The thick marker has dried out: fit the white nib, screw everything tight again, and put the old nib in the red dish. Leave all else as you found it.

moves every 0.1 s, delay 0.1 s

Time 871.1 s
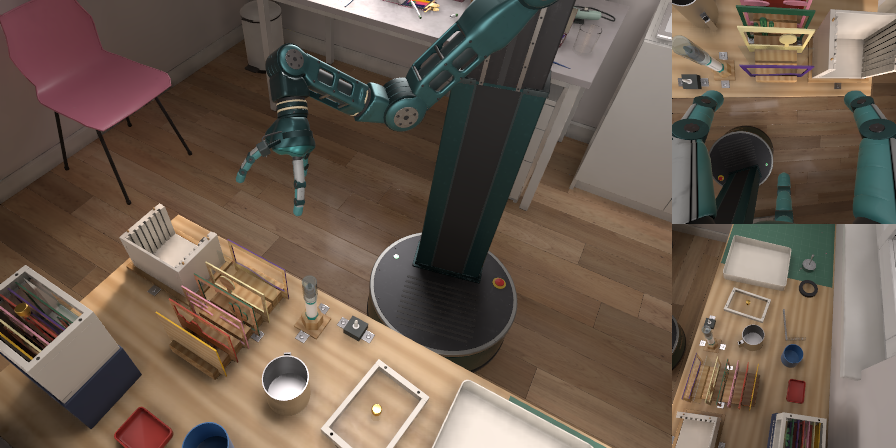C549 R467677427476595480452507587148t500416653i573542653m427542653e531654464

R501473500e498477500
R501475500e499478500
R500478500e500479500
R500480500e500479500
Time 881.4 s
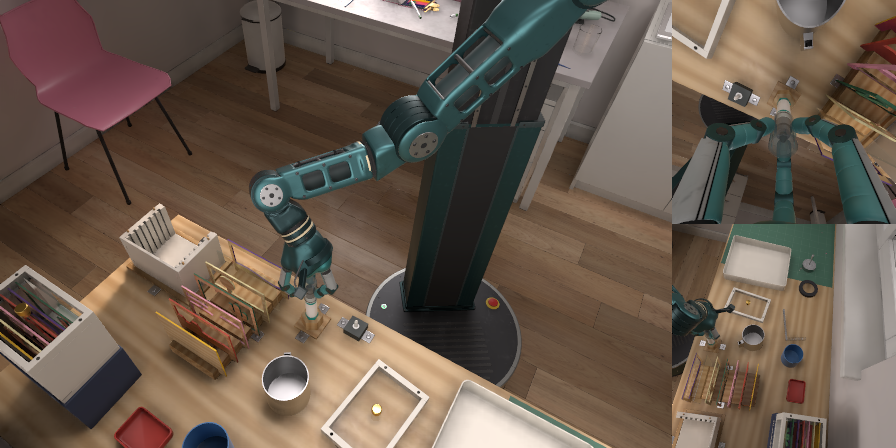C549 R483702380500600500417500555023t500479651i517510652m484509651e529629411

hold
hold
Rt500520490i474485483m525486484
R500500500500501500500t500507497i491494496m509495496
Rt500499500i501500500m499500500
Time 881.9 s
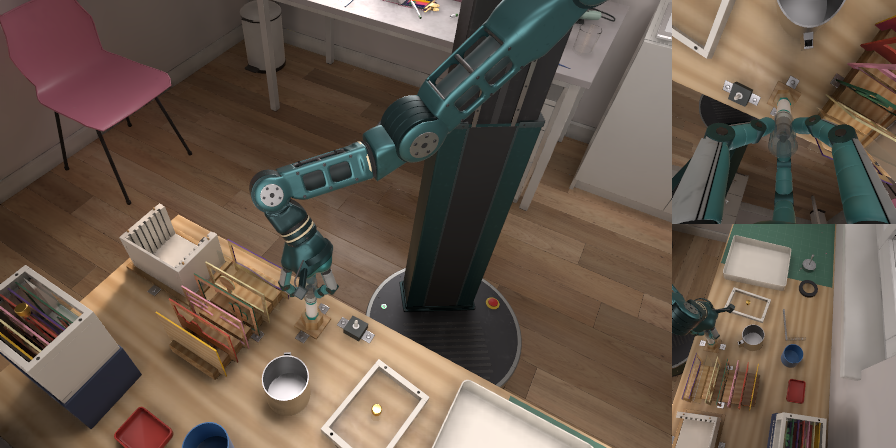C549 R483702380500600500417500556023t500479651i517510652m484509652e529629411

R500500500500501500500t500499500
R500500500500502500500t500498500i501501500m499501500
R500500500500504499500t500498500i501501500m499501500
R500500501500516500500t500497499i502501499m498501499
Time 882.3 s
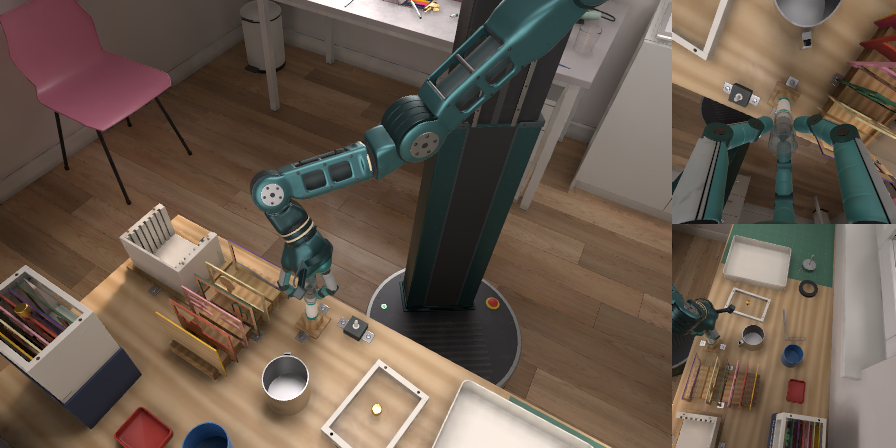C549 R483702380500600500418500558028t500476652i519511652m482511652e529629411

R500500501500530500500i502501499m498501499
R501500501500541500500t500499500i503502500m496502500
R501499500500547500500
R501500500500549500500t500500501m497502501
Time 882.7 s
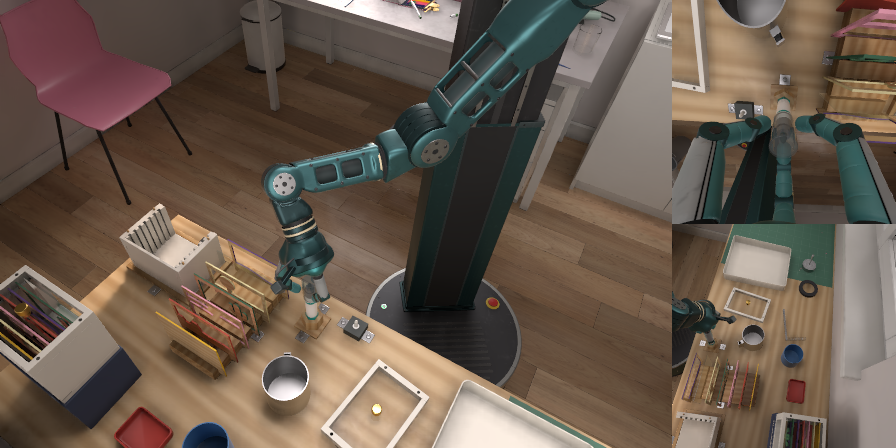C549 R483702380501600501455499589034t500474651i522512652m479512651e535635415

R501500500500550501500
R501500500500550501500t500499501
R501500500500549501500i501501500
R501501500500549500500
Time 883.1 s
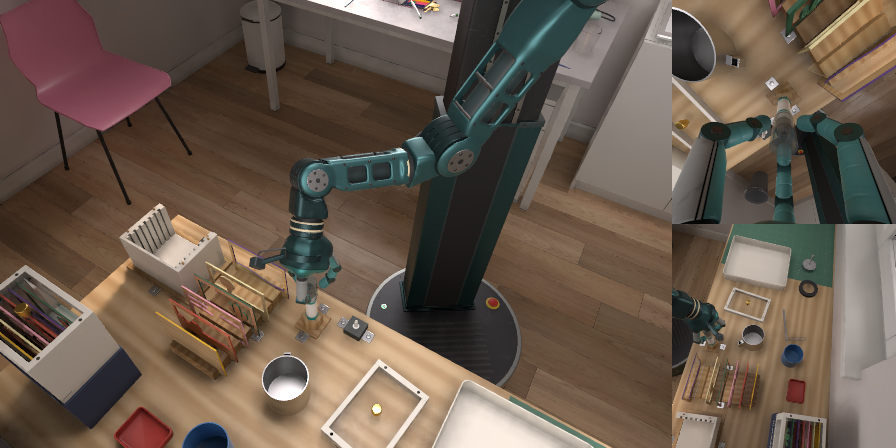C549 R483701380501600501527499596036t500473652i523513652m477513652e548644419

R501500499499546500500
R500500499499529501500
hold
hold
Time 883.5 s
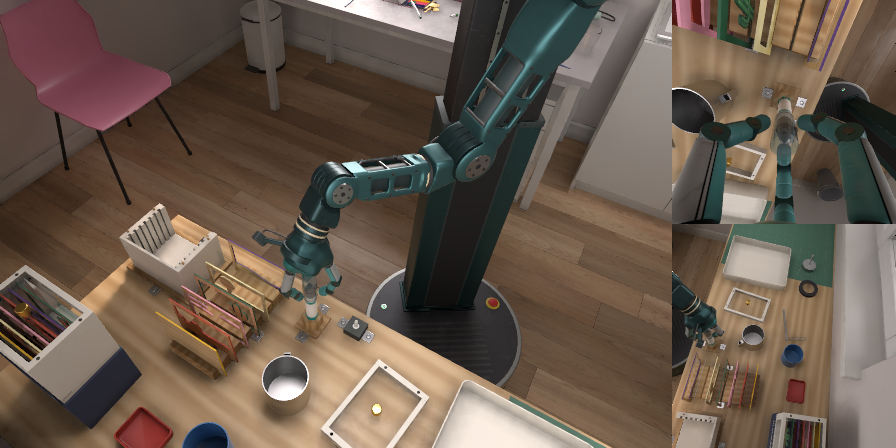C549 R483701380500600499572500569037t500473653i524514652m477513652e556648419

hold
Rt500505500i496498500m504498500
R501500500501499500500
Rt500505500
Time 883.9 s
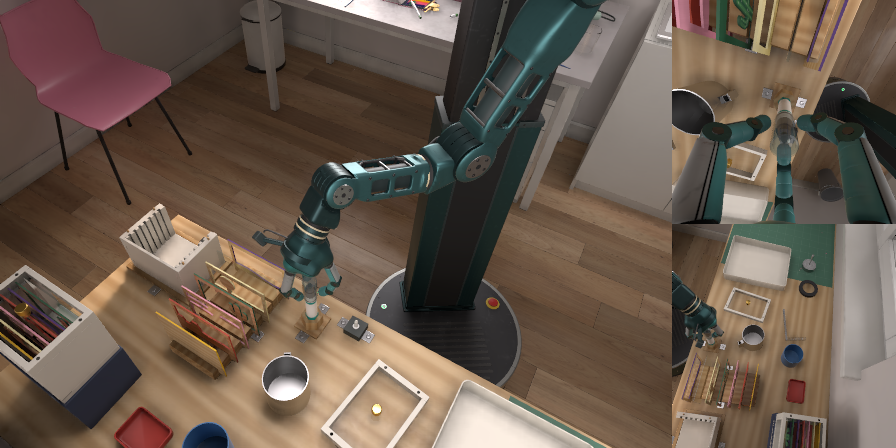C549 R483702380500600499572500569034t500475653i522513652m478513652e556648419

R500500500500498500500t500504500i496498500m503498500
Rt500507498i492495497m508495497
R500500500500496500500t500515493i482490491m518490491
R500500500500484500500t500519490i478487486m523487486
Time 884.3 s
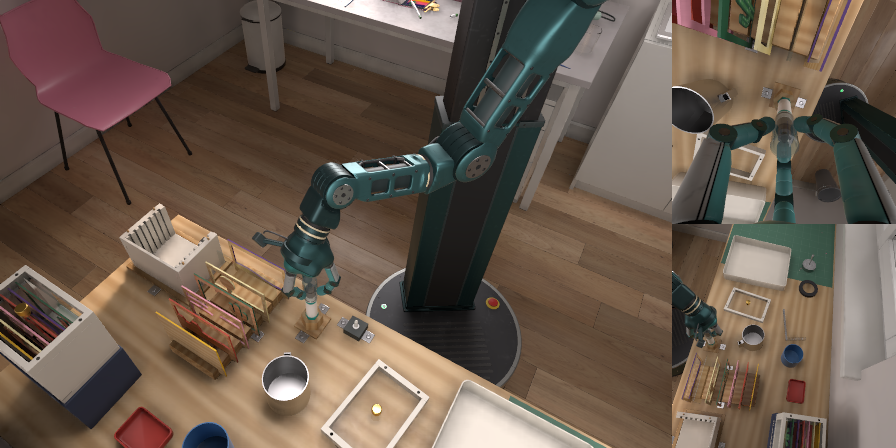C549 R483702380500600500570500571026t500479653i519511652m482511652e556648419

R500499500500470500500t500515493i482490490m518489490
R500499500500459500500t500512494i485491492m516491491
R500499500500453500500i486492493m515491492
R500499500500451500500t500511495m514492492
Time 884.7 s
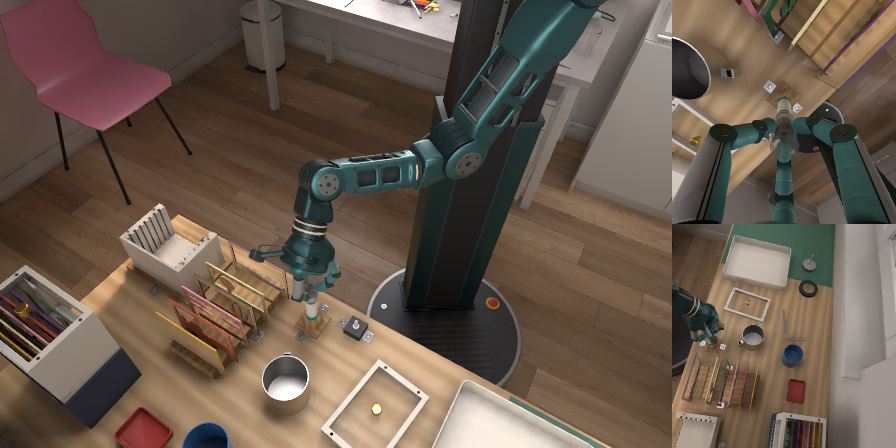C549 R484702380500600500529500596024t500480652i518510651m482510652e552646419

R500499500500450500500
R500499500499451500500t500512494m515491491
R500499500499451500500i485491492
R500499500500451500500
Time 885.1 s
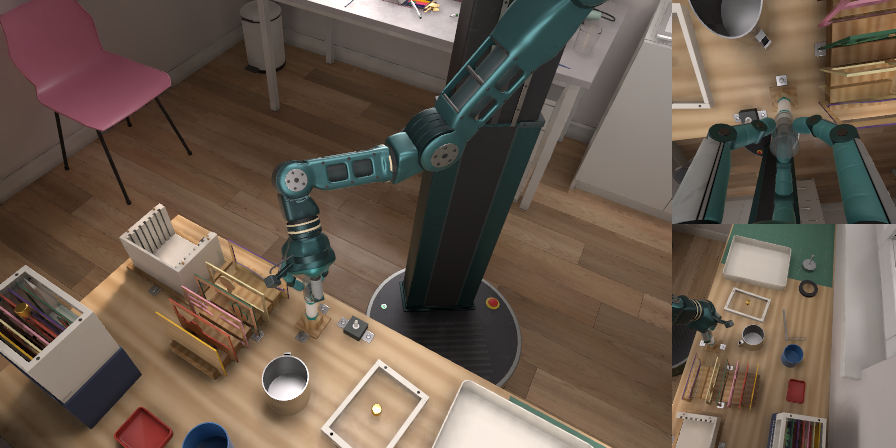C549 R484702380499600499457500590024t500480652i518510652m482510651e540639417

R501499500500454500500t500514494i483490491m517490491
R501499500500471500500t500515493i482489490m518489490
Rt500516492i481489489m519489489
hold
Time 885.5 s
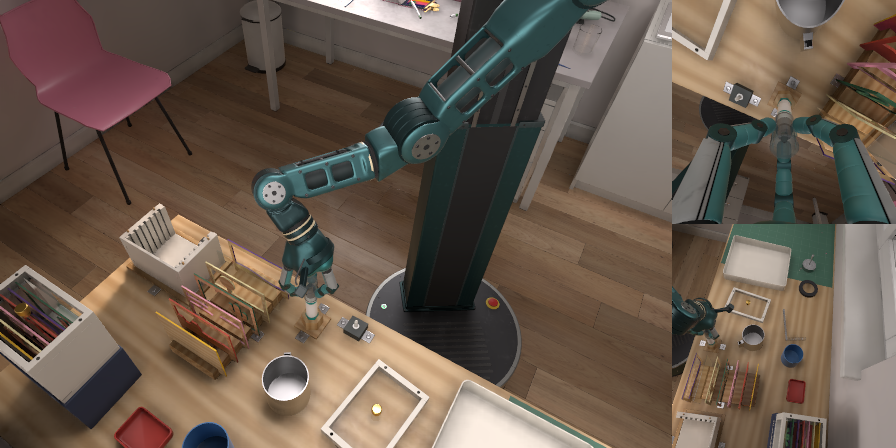C549 R484702380499600499417500556024t500480652i518510651m482510651e531630412

R500499500500500500500t500515493
hold
hold
Rt500512495i486492493m514491493
R500499500500501500500t500504498i495497498m505497498
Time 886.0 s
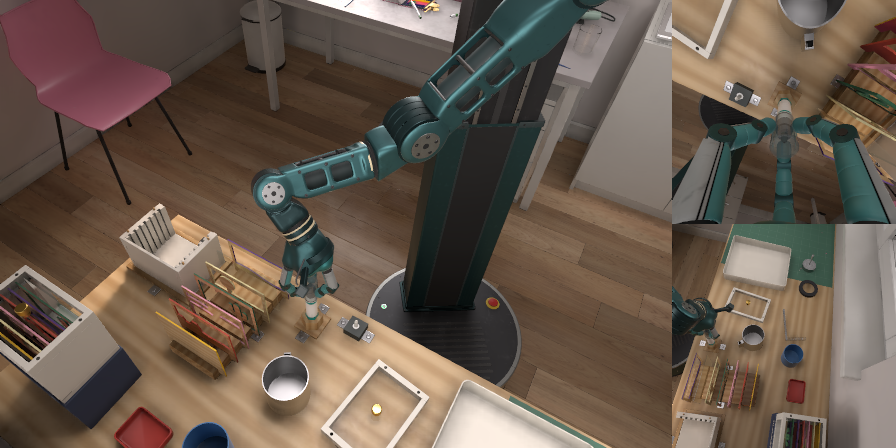C549 R484701380500600499417500555024t500480652i518510651m482510651e530630412

R500499500500502500500t500499500i501500500m499500500
R501500500500504500500t500499500i501501500
R501500500500516500500t500498500i501501500m499501500
R500500500500531500500t500498500i502501500m498501500
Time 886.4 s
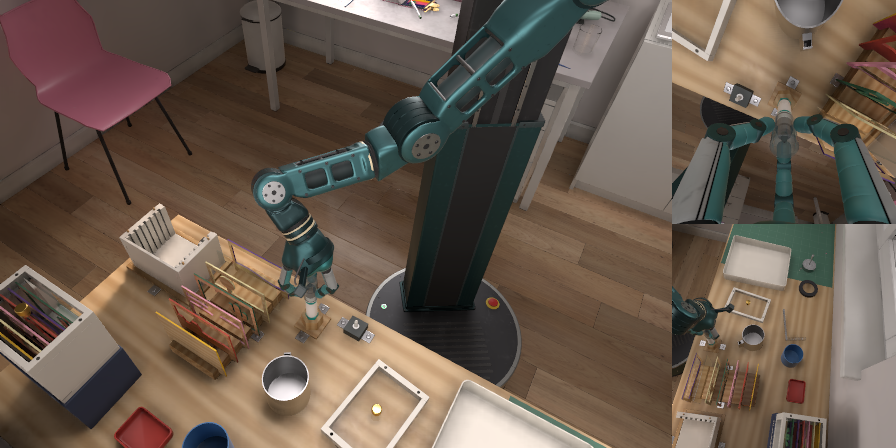C549 R484701380500600499419500558028t500478652i519511652m481511652e531630412

R500500501500542500500t500497500i502501500m497501500
R501500501500547499500
R501500500500549499500t500498500i502501500
R501500500500549500500t500498500m499501500
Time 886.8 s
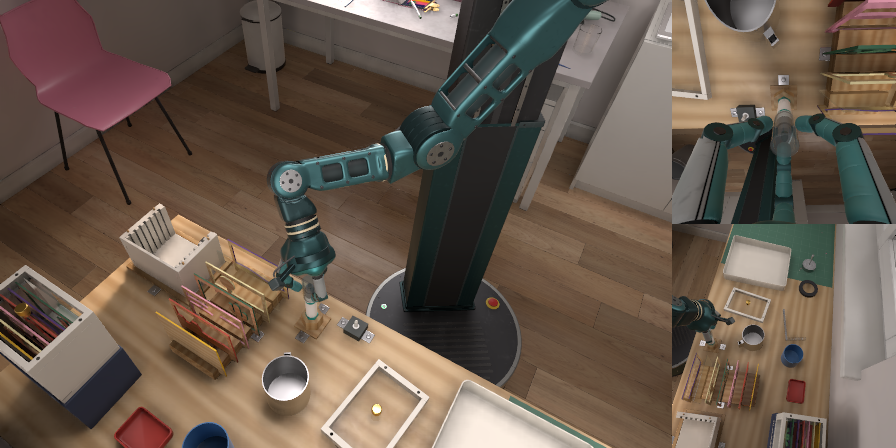C549 R484701380500600500463500593033t500475652i521512652m479512652e540639417

R501500499500550500500i502501500m499501500
R501500500500550500500
R501500500500549500500t500499500
R501500499500546500500
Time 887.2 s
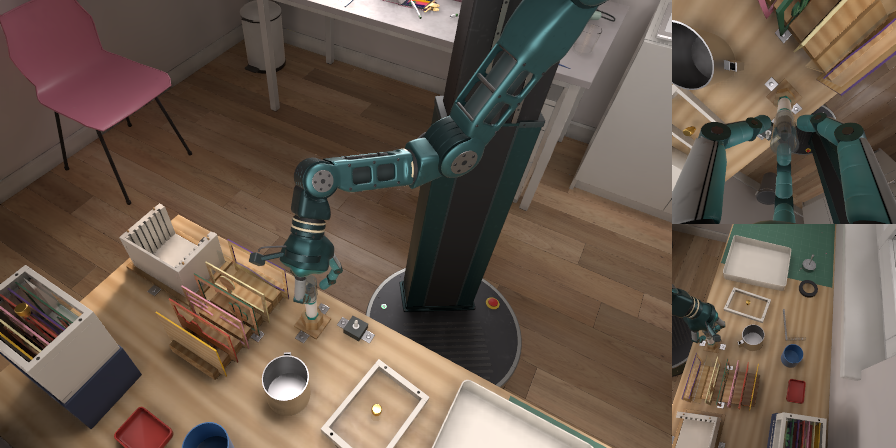C549 R484701380501600500536500593036t500473652i523513652m477513652e551646419

R500500499500529501500
hold
R500501500500501500500
R500500500500500500500
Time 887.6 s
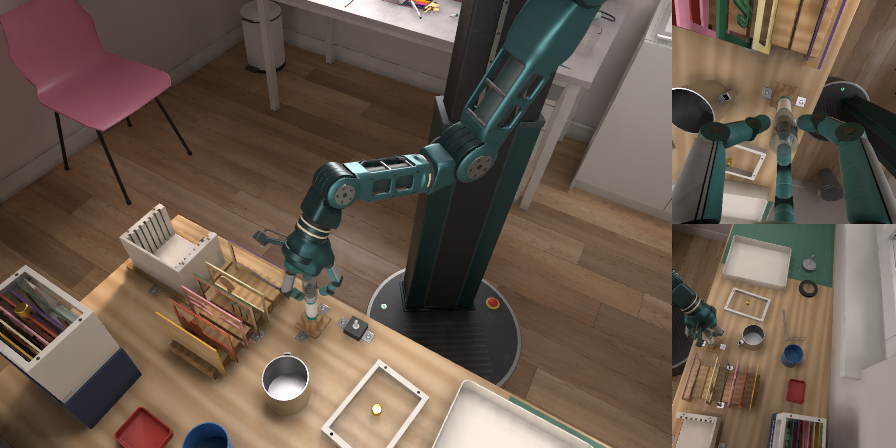C549 R484701380500600500572500569037t500473652i523514652m477513652e557648419

hold
hold
hold
hold
Rt500504500i496498500m503498500
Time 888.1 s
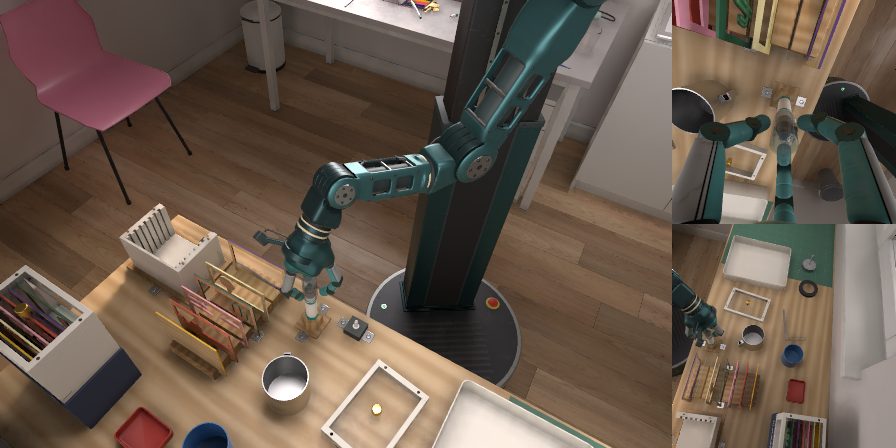C549 R484701380500600500573500569037t500473652i523514652m477513652e557648419

R500500500500499500500
R500500500500498500500t500504500
Rt500504500i496498500m503498500
R500500500500499500500t500506498i493496497m507496497
R500500500500496500500t500515493i481489490m518490490
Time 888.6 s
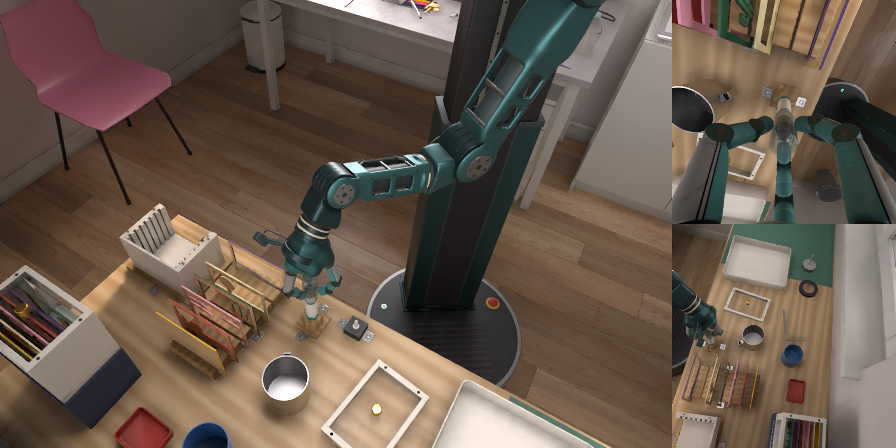C549 R484701380500600500571500570029t500477652i520512652m480511652e557648419

R500500500500484500500t500513494i483490491m516491492
R500500500500470500500t500513494i483490491m515491492
R500500500500459500500t500515493i481489489m518490490
R500500501500453500500t500517492i478487487m520488488
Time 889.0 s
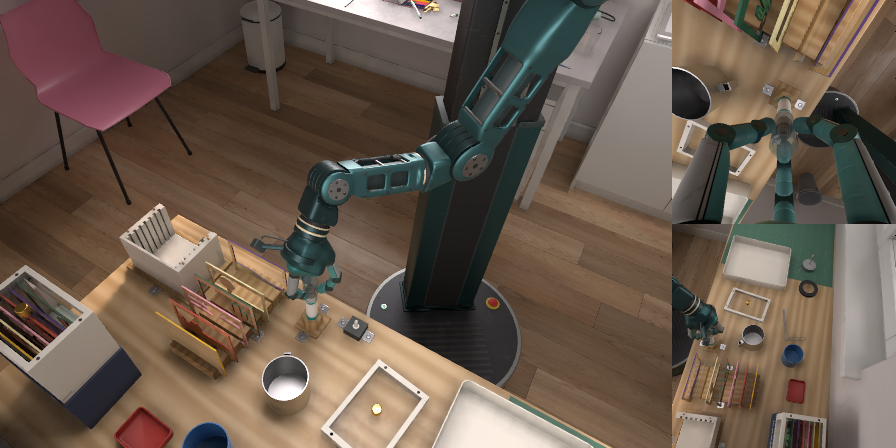C549 R484701380500600500553500585024t500479651i518510651m483510651e554647419

R500499500500450500500t500519490i476486485m523487486
R500499500500450500500t500521489i474485483m525485484
R499499500500451500500i473484482m526485483
R499499500500451500500
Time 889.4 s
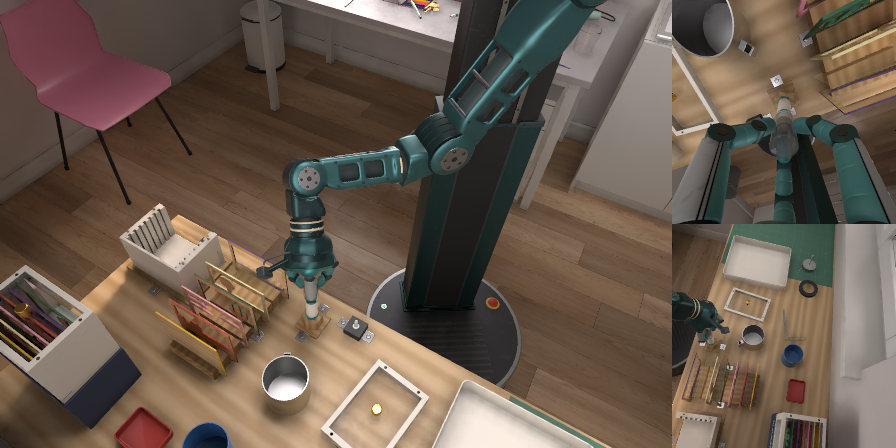C549 R484701380500600500483500599023t500480651i518510651m483510651e544642418

R500499500500451500500i474485483
R500499499500454500500
R500499499500471499500m525486484
R501499499500490499500
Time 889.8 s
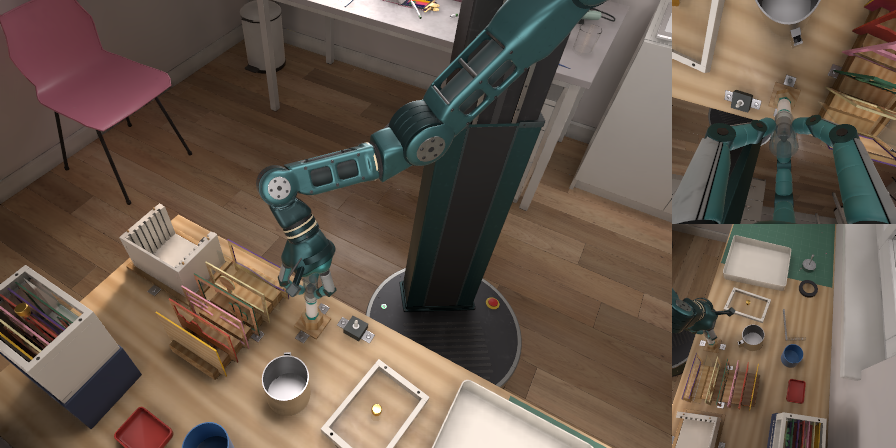C549 R484701380499600500422500563023t500480651i517510651m483510651e532631413

R501499500t500518491i477487486m522487487
Rt500514494i482490490m517490491
hold
hold
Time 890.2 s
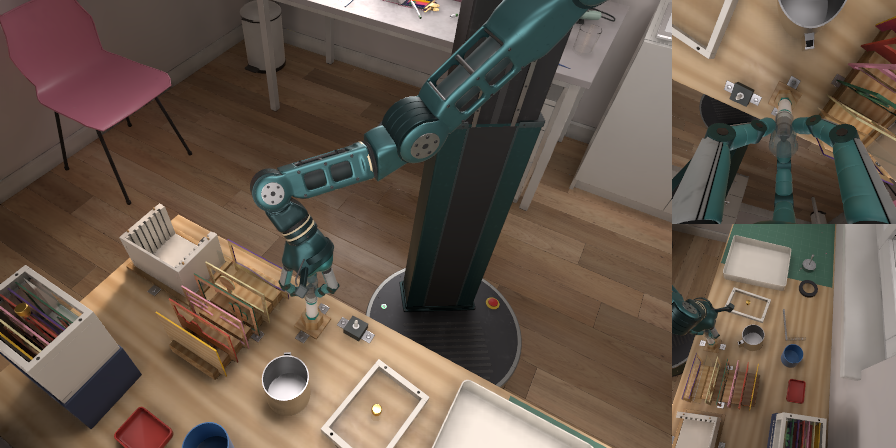C549 R484701380500600500417500556024t500480651i517510651m483510651e530629412

Ri483490490m517490491
Rt500507497i491495496m509495496
Rt500500499i499500500m501500500
R500500500500501500500t500499500i501500500m499500500
Rt500498500i501501500m499501500
R500500500500510500500t500498500i501501500m498501500
